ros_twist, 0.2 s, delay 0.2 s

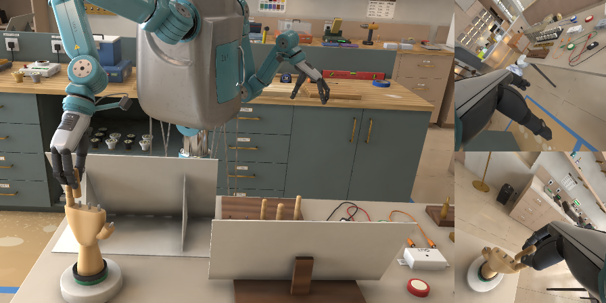R 76 -723 278, 0 0 -100, 12 -99 0, 5, tips 15 35 124, 25 58 126, 6 50 125. L 370 176 278, 0 0 -100, -100 0 0, 96, tips 15 12 123, 21 -106 124, 4 -106 125. Base. Camera 645 -1321 686, -33 86 -39, 92 38 5

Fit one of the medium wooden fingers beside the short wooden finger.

right_twist: {linear: {x: 0.000, y: 0.010, z: -0.021}, angular: {x: -0.09, y: -0.05, z: 0.02}}
right_gripper: {position: 0.000}
right_thumb: {thumb_x: 0.000, thumb_y: 0.000, thumb_z: 0.000}
right_index: {index_x: 0.000, index_y: 0.000, index_z: 0.000}
right_middle: {middle_x: 0.000, middle_y: 0.000, middle_z: 0.000}
left_twist: {linear: {x: 0.000, y: 0.000, z: 0.000}, angular: {x: 0.00, y: 0.00, z: 0.00}}
left_gripper: {position: 0.096}
left_thumb: {thumb_x: 0.000, thumb_y: 0.000, thumb_z: 0.000}
left_index: {index_x: 0.000, index_y: 0.000, index_z: 0.000}
left_middle: {middle_x: 0.000, middle_y: 0.000, middle_z: 0.000}
cmd_vel: {linear: {x: 0.000, y: 0.000}, angular: {z: 0.00}}
